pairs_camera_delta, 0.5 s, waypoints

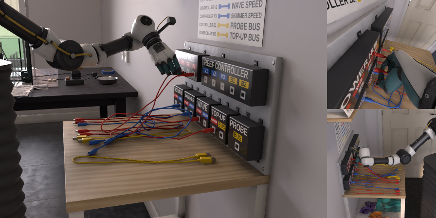R 53 -114 1164, 45 82 35, 25 26 -93, 1, tips 18 35 105, 19 56 110, 6 45 63, -10 43 55, -22 41 51. Base. Camera 373, 1 -97 -26

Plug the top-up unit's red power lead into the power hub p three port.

position x=+11 y=-5 z=+3 rotation rx=+0.0 ry=+0.1 rz=+0.0 grip=-1 thumb thumb_x=+2 thumb_y=+14 thumb_z=-7 index index_x=+4 index_y=-18 index_z=-13 middle middle_x=+0 middle_y=+0 middle_z=+0 ring ring_x=+0 ring_y=+0 ring_z=+0 little little_x=+1 little_y=-1 little_z=+1
